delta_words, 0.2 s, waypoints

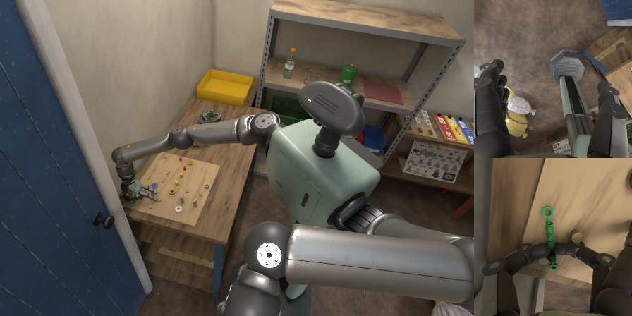R -426 1126 812, 1 100 0, 98 -1 22, 5, tips 0 -14 128, 23 100 131, 0 9 129, -23 100 132. L 54 627 119, 0 100 0, -51 0 86, 126, tips 0 76 145, 23 -74 147, 0 -74 147, -23 -74 147. Base. Camera 1135, 6 70 71, 100 -8 0

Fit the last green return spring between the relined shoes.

R left 1 tipleft 1 close 5t500503499i500493506m500496499r500493506 L away 1 tipaway 0 B500500500
